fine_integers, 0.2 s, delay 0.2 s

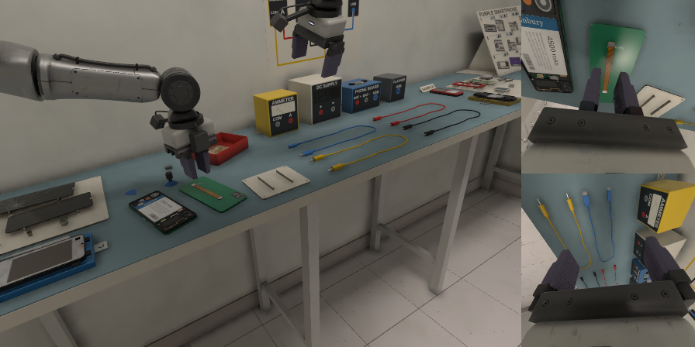R 361 -180 1088, 34 6 -94, 88 32 34, 94. L 293 125 909, 4 -1 -100, 47 -88 3, 22. Base. Camera -333 115 1193, 87 -18 -45, -25 -96 -9
36141,-18007,108837,16609,23447,3601,9400,29323,12472,90944,30296,7569,521,2248,0,0,0

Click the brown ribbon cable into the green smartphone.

36175,-17965,108851,16608,23446,3615,9400,28196,11441,90611,30274,8426,-49,2248,3,-5,-4
